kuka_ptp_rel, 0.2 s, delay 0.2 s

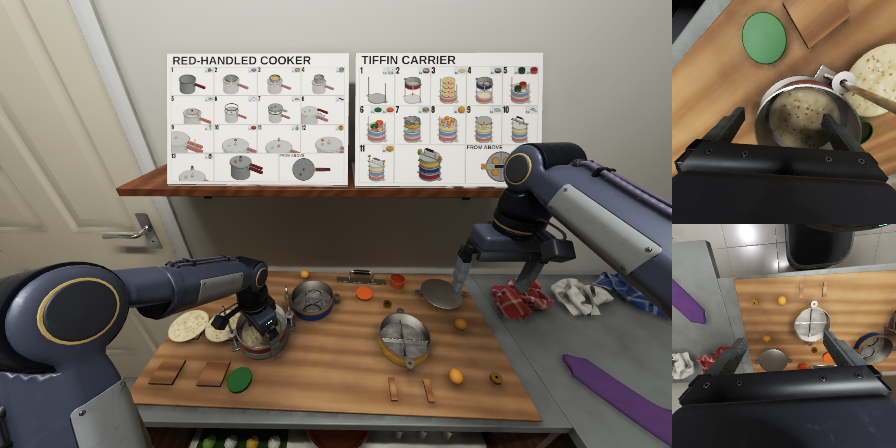R joints 8 5 18 76 -22 102 6, 391 -288 324, 0 0 -100, 0 100 0, 110. L joints -10 28 -5 99 -22 56 -25, 466 198 60, 1 1 -100, 69 72 1, 110. Torso joints 435. Base. Head 0 31. Camera 61 -1 653, 86 0 -51, 0 -100 0

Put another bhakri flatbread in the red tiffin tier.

L: PTP_REL {A1 -0.01, A2 0.12, A3 0.01, A4 -0.04, A5 -0.02, A6 -0.06, A7 0.05}
L: GRIP(97.3)
